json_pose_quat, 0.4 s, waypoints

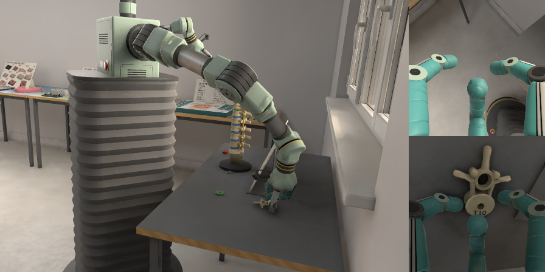R 397 -523 11, 9 21 -97, 85 50 18, 45, tips 0 -29 136, 36 21 147, 18 -10 95. L 532 322 436, 58 15 -80, 48 -85 19, 43, tips 0 29 138, 34 -20 147, 18 11 95. Base. Camera -354 -1344 523, 47 85 -25, 88 -47 5
{"right": {"position": [0.397, -0.523, 0.011], "rotation": [0.014, -0.489, -0.865, -0.113], "gripper": 0.045, "thumb": [0.000, -0.029, 0.136], "index": [0.036, 0.021, 0.147], "middle": [0.018, -0.010, 0.095]}, "left": {"position": [0.532, 0.322, 0.436], "rotation": [0.013, 0.910, 0.271, 0.313], "gripper": 0.043, "thumb": [0.000, 0.029, 0.138], "index": [0.034, -0.020, 0.147], "middle": [0.018, 0.011, 0.095]}, "base": [0.000, 0.000, 0.000]}

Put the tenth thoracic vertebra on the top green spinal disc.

{"right": {"position": [0.396, -0.523, 0.011], "gripper": 0.031, "thumb": [0.000, -0.022, 0.137], "index": [0.023, 0.014, 0.147]}, "left": {"rotation": [0.014, 0.910, 0.271, 0.313], "middle": [0.017, 0.011, 0.095]}}
